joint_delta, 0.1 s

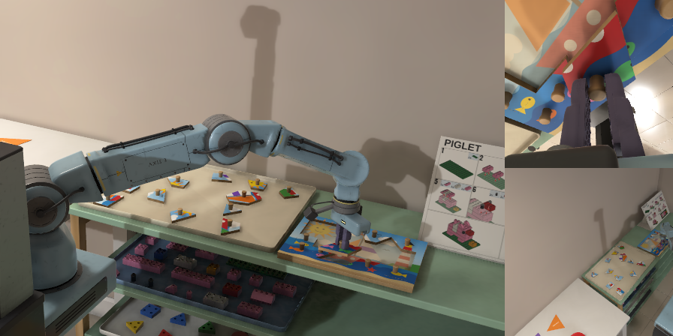R joints 46 70 -9 43 -13 79 -38, 523 -536 67, 0 0 -100, -61 -80 0, 13. Torso joints 498. Base. Camera -910 -811 859, 86 31 -39, 37 -93 7

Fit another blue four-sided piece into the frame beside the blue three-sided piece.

R500505501500502493502497 B500500500
